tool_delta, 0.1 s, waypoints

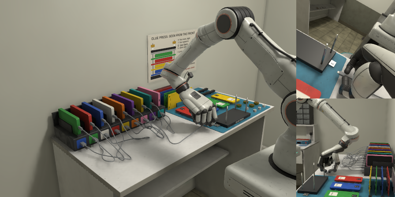R 252 559 1173, 17 98 10, 70 -5 -71, 0, tips 25 53 154, 26 81 156, 9 64 90, -14 60 80, -31 59 72. Base. Camera 572, -1 34 94, 100 2 0

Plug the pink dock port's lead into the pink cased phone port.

R497499487500500497500t501507497i501493497m500500500r500500500l501500500 B500500500
